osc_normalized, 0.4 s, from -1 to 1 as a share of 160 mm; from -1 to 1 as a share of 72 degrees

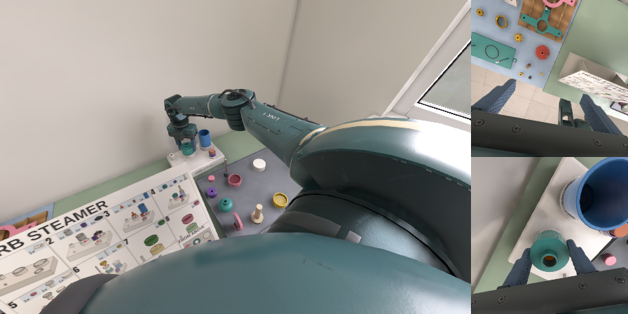R 632 -258 90, 0 1 -100, -79 -61 -1, 58. L 437 367 434, 0 0 -100, 0 -100 0, 110. Base. Head -43 46. Camera 88 -55 576, 51 -48 -72, -68 -73 0

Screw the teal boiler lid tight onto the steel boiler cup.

[-0.003, -0.003, -0.005, 0.001, 0.007, -0.630, 0.01, 0.000, 0.000, 0.000, 0.000, 0.000, 0.000, -1.00, 0.000, 0.000, 0.000, 0.000, 0.000]
